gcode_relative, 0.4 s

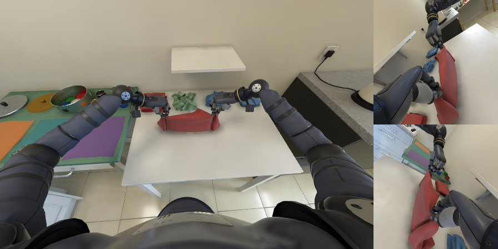R 556 -181 179, 7 19 -98, 35 91 20, 0, tips 15 42 125, 22 53 127, 2 49 125, -12 47 122, -28 49 109. L 556 75 179, 7 -19 -98, -35 91 -21, 0, tips 16 -38 125, 21 -51 126, 6 -49 126, -12 -47 122, -28 -49 110. Base. Camera 125 -5 662, 60 -4 -80, -7 -100 0

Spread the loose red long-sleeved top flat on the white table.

T1 G91 G1 X-36.1 Y-0.8 Z-23.7 A-1.2 B0.2 C-6.4 S0.0
T2 G91 G1 X-36.8 Y1.0 Z-23.4 A1.9 B0.6 C6.3 S0.0
